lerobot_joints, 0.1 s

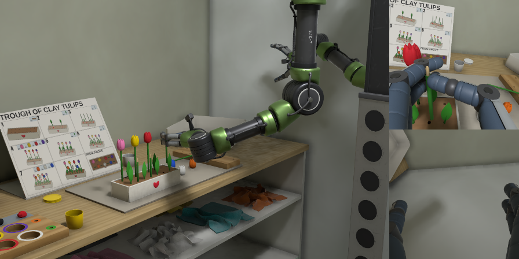R joints 4 -12 130 0 -75 0, 572 -253 372, 99 -7 -12, 12 0 99, 126, tips 0 -75 146, 12 74 147, -12 74 147. L joints 60 -8 79 86 -96 -13, 457 426 183, 99 6 -9, 6 -100 5, 0, tips 0 -21 123, 12 -23 148, -12 -25 148. Torso joints 776. Base. Camera -872 1472 611, 73 -64 -23, -66 -75 0
{"right_j1.pos": 3.6, "right_j2.pos": -12.2, "right_j3.pos": 129.9, "right_j4.pos": -0.4, "right_j5.pos": -74.6, "right_j6.pos": 0.2, "right_grip.pos": 100, "right_thumb_x.pos": 0.0, "right_thumb_y.pos": -74.9, "right_thumb_z.pos": 145.6, "right_index_x.pos": 11.5, "right_index_y.pos": 73.7, "right_index_z.pos": 146.7, "right_middle_x.pos": -11.5, "right_middle_y.pos": 73.7, "right_middle_z.pos": 146.7, "left_j1.pos": 60.3, "left_j2.pos": -7.5, "left_j3.pos": 79.4, "left_j4.pos": 86.0, "left_j5.pos": -95.9, "left_j6.pos": -12.7, "left_grip.pos": 0, "left_thumb_x.pos": 0.0, "left_thumb_y.pos": -21.2, "left_thumb_z.pos": 123.0, "left_index_x.pos": 11.5, "left_index_y.pos": -23.1, "left_index_z.pos": 147.7, "left_middle_x.pos": -11.5, "left_middle_y.pos": -25.5, "left_middle_z.pos": 148.3, "t1.pos": 776.2, "forward.pos": 0.0, "left.pos": 0.0, "turn_left.pos": 0.0}

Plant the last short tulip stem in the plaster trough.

{"right_j1.pos": 3.6, "right_j2.pos": -12.2, "right_j3.pos": 129.9, "right_j4.pos": -0.4, "right_j5.pos": -74.6, "right_j6.pos": 0.2, "right_grip.pos": 100, "right_thumb_x.pos": 0.0, "right_thumb_y.pos": -74.8, "right_thumb_z.pos": 145.6, "right_index_x.pos": 11.5, "right_index_y.pos": 73.6, "right_index_z.pos": 146.8, "right_middle_x.pos": -11.5, "right_middle_y.pos": 73.6, "right_middle_z.pos": 146.8, "left_j1.pos": 58.0, "left_j2.pos": -5.0, "left_j3.pos": 72.4, "left_j4.pos": 86.9, "left_j5.pos": -91.8, "left_j6.pos": -16.9, "left_grip.pos": 0, "left_thumb_x.pos": 0.0, "left_thumb_y.pos": -23.6, "left_thumb_z.pos": 120.8, "left_index_x.pos": 11.5, "left_index_y.pos": -19.6, "left_index_z.pos": 147.9, "left_middle_x.pos": -11.5, "left_middle_y.pos": -21.1, "left_middle_z.pos": 147.6, "t1.pos": 776.2, "forward.pos": 0.0, "left.pos": 0.0, "turn_left.pos": 0.0}
